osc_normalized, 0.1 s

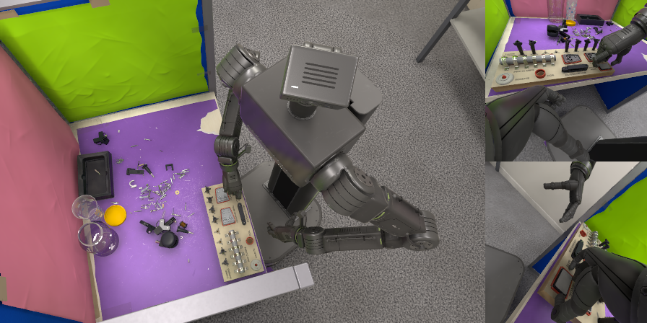R 180 -71 23, 4 -2 -100, 38 93 -1, 30, tips 12 10 91, 13 68 91, 5 36 62, -9 34 55, -18 33 50. L 119 127 41, -48 -49 -73, -88 30 38, 81, tips 13 10 103, 18 -89 104, 3 -90 105, -11 -90 102, -24 -88 86. Base. Camera 457 249 1385, -25 -26 -93, -79 61 4

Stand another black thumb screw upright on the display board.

[0.003, 0.021, 0.063, 0.001, -0.025, 0.007, 0.26, 0.000, 0.000, 0.000, 0.000, 0.000, 0.000, 0.000, 0.000, 0.000, 0.000, 0.000, 0.000, 0.000, 0.000, 0.000, 0.000, 0.000, 0.000, 0.000, 0.000, 0.000, -1.00, 0.000, 0.000, 0.000, 0.000, 0.000, 0.000, 0.000, 0.000, 0.000, 0.000, 0.000, 0.000, 0.000, 0.000, 0.000, 0.000, 0.000, 0.000]
